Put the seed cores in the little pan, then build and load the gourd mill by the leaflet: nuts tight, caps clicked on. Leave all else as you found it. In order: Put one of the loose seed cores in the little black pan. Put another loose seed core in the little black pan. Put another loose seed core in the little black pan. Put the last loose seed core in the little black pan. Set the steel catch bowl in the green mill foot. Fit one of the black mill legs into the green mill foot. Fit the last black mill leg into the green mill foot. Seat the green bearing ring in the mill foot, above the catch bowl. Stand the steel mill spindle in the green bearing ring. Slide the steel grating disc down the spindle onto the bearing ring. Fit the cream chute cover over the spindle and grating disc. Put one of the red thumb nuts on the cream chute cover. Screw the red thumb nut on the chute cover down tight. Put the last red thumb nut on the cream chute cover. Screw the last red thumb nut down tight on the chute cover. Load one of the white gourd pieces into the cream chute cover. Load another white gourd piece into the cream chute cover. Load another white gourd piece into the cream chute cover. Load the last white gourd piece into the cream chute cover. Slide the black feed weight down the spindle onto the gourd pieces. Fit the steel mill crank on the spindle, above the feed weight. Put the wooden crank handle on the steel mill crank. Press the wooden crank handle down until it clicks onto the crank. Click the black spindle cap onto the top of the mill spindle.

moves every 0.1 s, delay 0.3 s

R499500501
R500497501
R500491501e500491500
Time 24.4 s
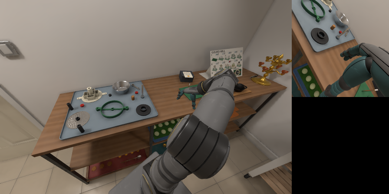C541 R551600356500600500438500578081t513490603i518589604m503590605e521551276 E462541

R500481501e500482500
R499473501e500475499
R499470500e500474500
R499470500e500474500
R500473501e500474500
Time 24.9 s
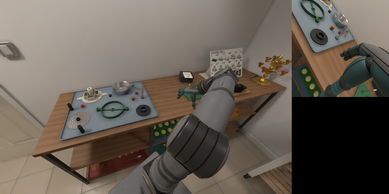C541 R552600356500600500438500578081t513490603i518589604m503590605e521551276 E462541

R500477501e500474500
R500484501e500477500
hold
hold
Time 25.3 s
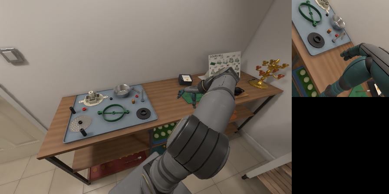C541 R551598356500600500438500578081t513490603i518589604m503590605e521551276 E462541

hold
R499499501
hold
hold
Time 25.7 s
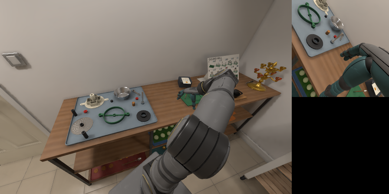C541 R552600356500600500438500578081t513490603i518589604m503590605e521551276 E462541

E507501
E530506
E562512
E592518
E606520
E600519
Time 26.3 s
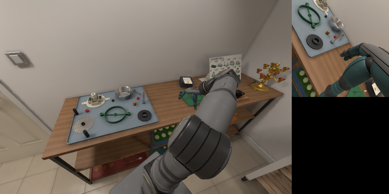C541 R555600354500600500440500580081t513490603i518589604m503590605e523551276 E463541

E573514
hold
hold
hold
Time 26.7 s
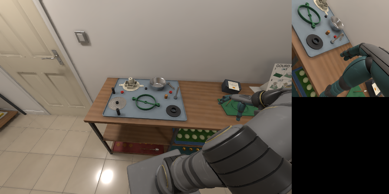C546 R598598323500600500476500597081t513490603i518589604m503590605e538550264 E486545

hold
hold
hold
hold
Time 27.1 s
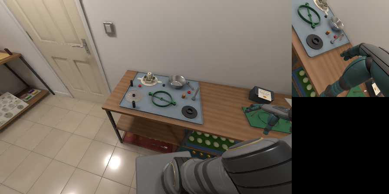C547 R610598308500600500490500599081t513490603i518589604m503590605e542549258 E494547

B500498499
B499492497
B497483493
B496474489
B495466485
B494459482
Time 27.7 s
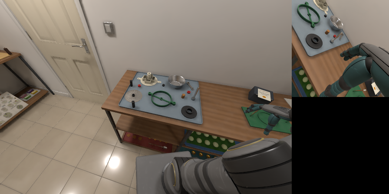C547 R611598308500600500490500599081t513490603i518589604m503590605e542549258 E494547

B492452480
B491445477
B490440474
B490435472
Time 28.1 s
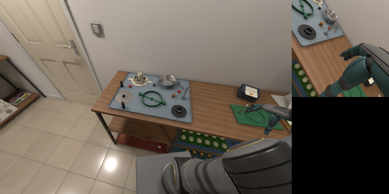C547 R611598308500600500490500599081t513490603i518589604m503590605e540549258 E494547

B489432471
B488429470
B488428469
B488427469
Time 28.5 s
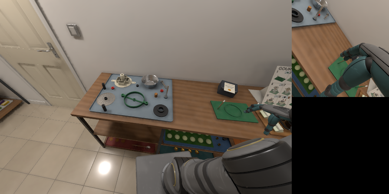C547 R611598308500600500490500599081t513490603i518589604m503590605e539549258 E494547

B488428469
B489429470
B489432471
B490436473
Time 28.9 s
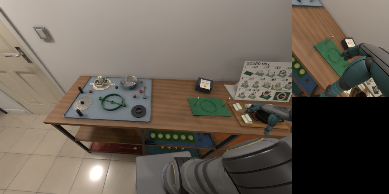C547 R611598308500600500490500599081t513490603i518589604m503590605e538549258 E494547

B490441475
B491446477
B492453480
B494460483
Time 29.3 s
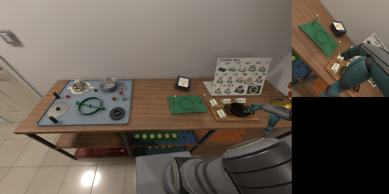C547 R610598308500600500490500599081t513490603i518589604m503590605e539549258 E494547

B495468486
B497476489
B498484493
hold
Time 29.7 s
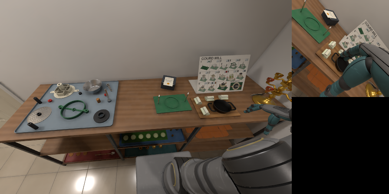C547 R610598308500600500490500599081t513490603i518589604m503590605e540549258 E494547

hold
hold
hold
hold
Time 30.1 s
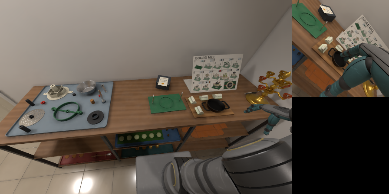C547 R610598308500600500490500599081t513490603i518589604m503590605e542549258 E494547

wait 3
Ri498500500m500490501
Ri497500500m500463490
Ri496500500m501450470
Ri497500500m502461461
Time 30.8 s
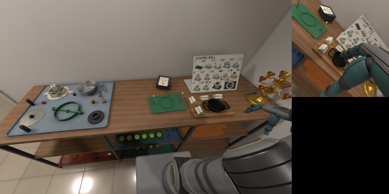C547 R611598308500600500490500599081t513490603i518589604m503590605e542549258 E494547

Ri498500500m502482469
hold
Rm500498494
Rm500499496
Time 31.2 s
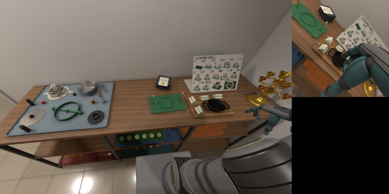C547 R611598308500600500490500599063t513490603i514589604m504541580e542549258 E494547

R499504505t500505501i500495501
R497512515500500501500t500510501i500490501
R494522527500500502500t500508501i500492501
R492531537499500503500t500506500i500494500
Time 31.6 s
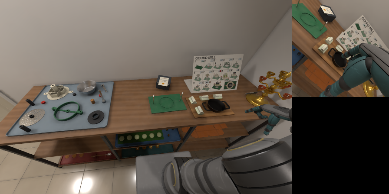C547 R611598308500600500490500599061t513489603i513589604m505536564e542549258 E494547

R491536543499500504500i500499500
R491539546499500504500t500508501i500491501m500500499
R490540547500500504500t500502500i500498500m500501500
R490540547500500503500t500507500i500493500
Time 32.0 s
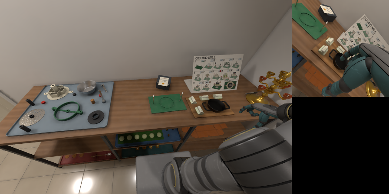C547 R609604316498600500490500599047t513499604i513579605m505536562e543549264 E494547

R490540547500500503500t500499500i500502500m500500501
R490540547500500504500
R490540547500500504500t500497500
R490540547500500504500
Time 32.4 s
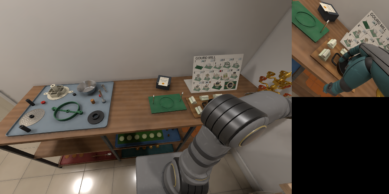C547 R605618331493600499489500599039t513504605i513574606m505537562e542551283 E494547

R490540547500500503500
R490539546500500504500e506526535
R490537544e506526532
R491532539501500503500e505524527
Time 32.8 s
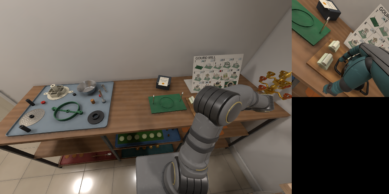C547 R602632347488599498489501599041t513502605i513576606m505537563e544557298 E494547

R493524530501500502500
R496513518
hold
hold
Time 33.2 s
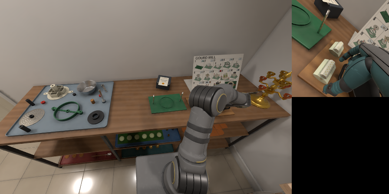C547 R598645362484599497489501599041t513502605i513576606m505537563e547566309 E494547

hold
hold
R500500500
R499503500
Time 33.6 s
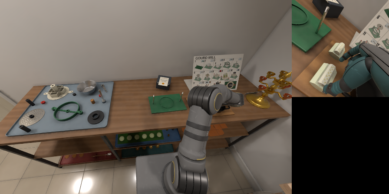C547 R597648367483599498489500599041t513502605i513576606m505537563e547569312 E494547

R498508499
R497514499
R497516499
R497515500t500504500i500497500
R498510500
R499505500
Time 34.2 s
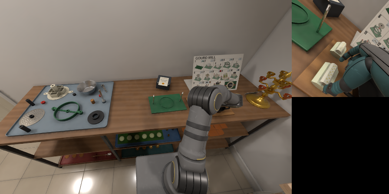C547 R597651366483599498489500599041t513502605i513576606m505537563e547569312 E494547

R500502500t500503500i500497500
Rt500503500
Ri500497500
Rt500503500i500497500
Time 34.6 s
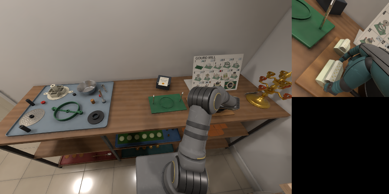C547 R596655366483599498489500599037t513505605i513573606m505537563e548571313 E494547

Rt500503500i499497500
Rt500500499i499500500
Rt500504500i500496500m500500498
Rt501508499i501492499m500500497
Rt500510500i501490499
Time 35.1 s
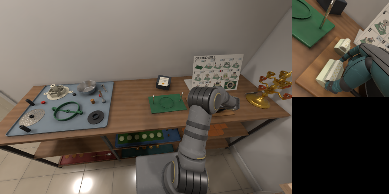C547 R596655366483599498489500599033t513508605i513570606m505537563e548571313 E494547

R501493501t500512499i501489499m500500497
R504481501500501500500t500513499i500489499m500500497
R514472505500504500500i501488499
R533472511500508500500t501512499m500500497
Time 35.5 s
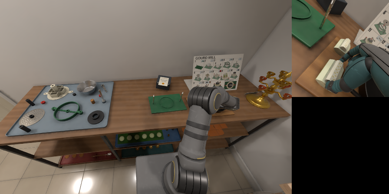C547 R596655366483599498489500599031t513509604i513569605m505537560e548571313 E494547

R550481518500512500500
R561493521500515500500e532531514
R560503521500516500500m500500498e534536513
R553510519500514500500e533537510
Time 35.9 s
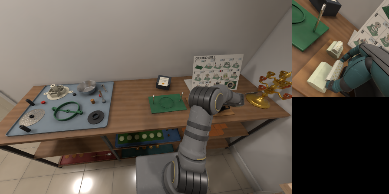C547 R600648368483599499493500600030t512510604i513569605m505537557e549570312 E494547

R540511514501511500500
R523508509501506499500m500501498
hold
R502501501
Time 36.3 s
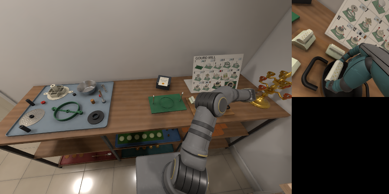C547 R620647375482598501510501599030t512510605i513569605m505537555e560581316 E494547

hold
hold
R500500500502500500500
R500503500503500500500
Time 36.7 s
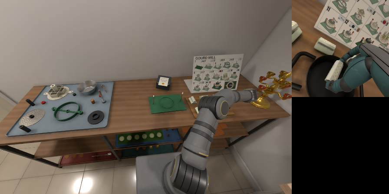C547 R626649377483599502515500599031t512510605i513569605m505538553e564586317 E494547

R501513499
R501524499
R500528500
R499524500
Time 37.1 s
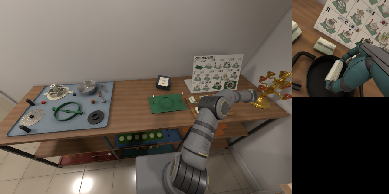C547 R626649377483598504515498599031t512510605i513569605m505538553e564585317 E494547

R500514500
hold
R500502500
hold
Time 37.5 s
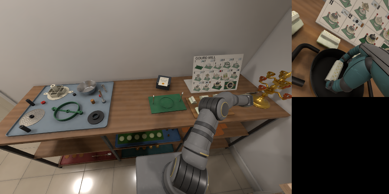C547 R626657377483598505515498599031t512510605i513569605m505538553e566588317 E494547

hold
R500499500t501509499i500492499
R500498500t500503500i500497500
Rt500499500i500501500
Rt500499500i500501500
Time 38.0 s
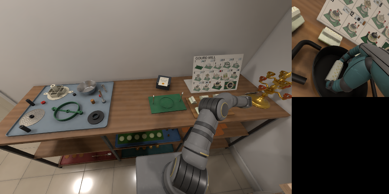C547 R626659377483598505515498599031t512510605i513569605m505538553e566589317 E494547

Rt500498500i500502500
Rt500498500i500502500
Rt500497500
R500498500t500498500
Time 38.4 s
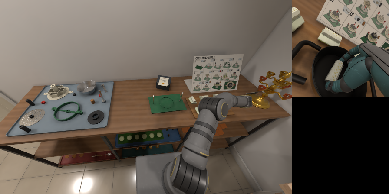C547 R626659377483598505515498599033t512508604i513571605m505538553e566589317 E494547

R502486500m500499504
R501473500t500497500i500503500m500500505
R490466505501497502500t500496500i500504500m500500505
R475466511503494504500m500500505
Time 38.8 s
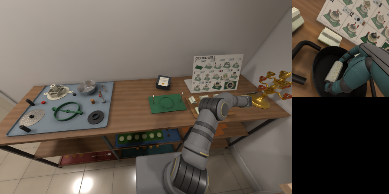C547 R627658377483598505515498599037t512506605i513572605m505538553e566589317 E494547

R459476517504491506500i500502500m500500504e483487502
R448486521504489508500m500499504
R443497524503488509500
R443502524503488509500
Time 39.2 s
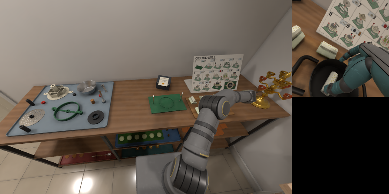C547 R622648379480598506511496599041t512502605i513576605m505537559e564584316 E494547

R448507522503489508500
R457508517503491506500
R473506511
R487503505
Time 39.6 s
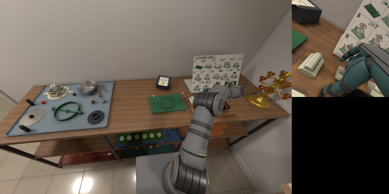C547 R603646387470595507498492600042t512502605i513576605m505536562e558581317 E494547

R497501502500499501500
hold
hold
hold
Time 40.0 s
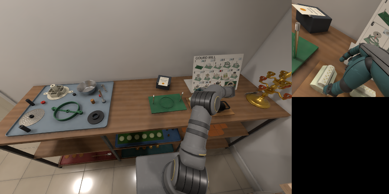C547 R593648391466594507492490599042t512502605i513576605m505536562e555581318 E494547

R498506500
R496512500500501500500
R494516500
R493516500t500502500i500498500
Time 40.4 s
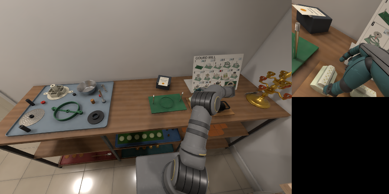C547 R593648391465593507492490599042t512502605i513576605m505536562e555581319 E494547

R495512500t500504500i500496500
R497507500i500496500
Rt501504500i500496500
Rt501504500i500496500
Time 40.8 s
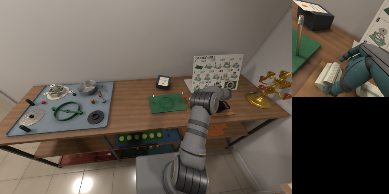C547 R591653391465593507493490599041t512502605i513575605m505536562e555582319 E494547

Ri500495500
Rt500504500i500495500
Rt500501500i500499500
Rt500505500i500495500m500500499
Rt500509499i501491499m500500497
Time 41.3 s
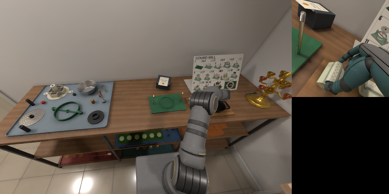C547 R591654391465593507493490599033t513507604i513570605m505536562e554582320 E494547

Rt500511499i501490499
Rt500512499i501488499m500500497
R501498500t501513499m500500497
R503486499500501500500e497496499
R508474496500502500500m500500497e497491496
R525470488500506500500
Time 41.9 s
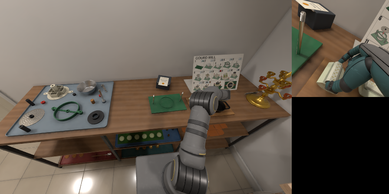C547 R591654391465593507493490599031t513509604i513568605m505536559e554582320 E494547

R543477480500511500500
R557488475500514500500m500500498
R561498474500515500500
R556506476500514500500
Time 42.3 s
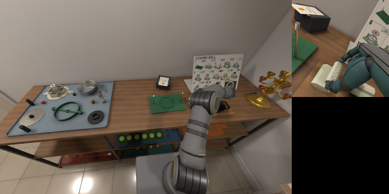C547 R596647388466594508497490599030t513509604i513568605m505536556e554580318 E494547

R546510479500512500500m500501498
R529509487
hold
hold
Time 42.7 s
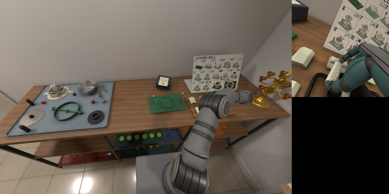C547 R616646380467593514514490599030t513509604i513568605m505536554e562581315 E494547

hold
hold
R500500500502500499500
R501503501504500499500
R501514501e502507503
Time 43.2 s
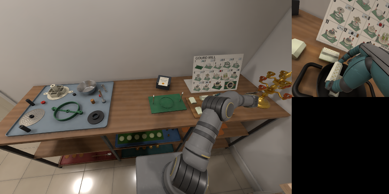C547 R621648378468593515518490598031t513509604i513568605m505537553e566584314 E494547

R500526500e503512505
R499530500e504515506
R500525500
R500515500
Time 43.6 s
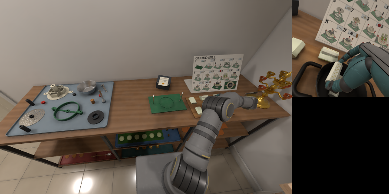C547 R622651378469593519518487597031t513509604i513568605m505537553e567584314 E494547

hold
hold
hold
R499499501
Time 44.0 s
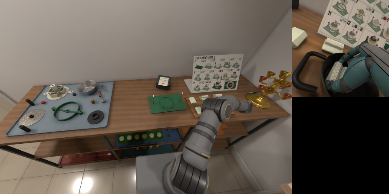C547 R622658378469593519518487597031t514509604i513568605m505537553e568588316 E494547

R499495501
hold
hold
R500498500
hold
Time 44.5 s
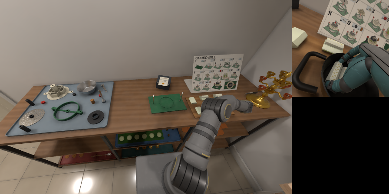C547 R621657378469593518518487597031t513509604i513568606m505537553e568588316 E494547

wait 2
R500503500501499501500
R500507500501498501500
hold
R500503500
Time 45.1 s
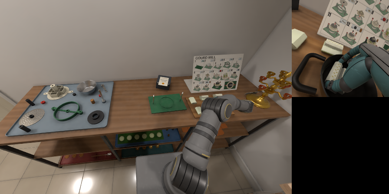C547 R621657378469593519518487597031t513509604i513568606m505537553e568588316 E494547

Rt499511499i501488498
hold
hold
R499499500
R499495500
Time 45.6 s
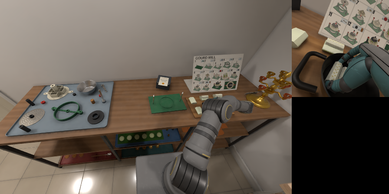C547 R622658378467593519517486598031t514509604i513568605m505537553e569589316 E494547

hold
hold
R500498500
hold
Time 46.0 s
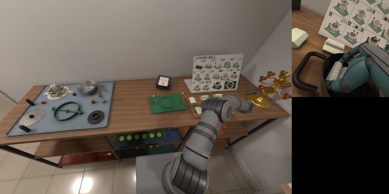C547 R621658378467593519517486598031t513509604i513568605m505537553e569589316 E494547

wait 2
R500504501
R500507501499501501500
R500507501
hold
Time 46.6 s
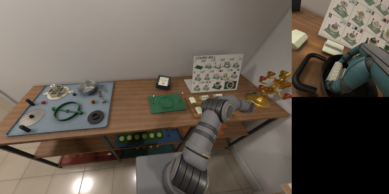C547 R621657378467593519517486598031t513509604i513568605m505537553e568588315 E494547

hold
R499499500
R499495500
hold
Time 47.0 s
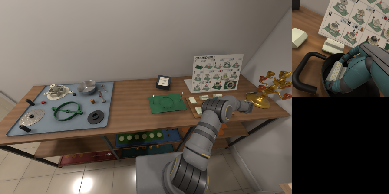C547 R622658378467593518518487598031t513509604i513568605m505537553e569589316 E494547

R500496500
hold
hold
hold
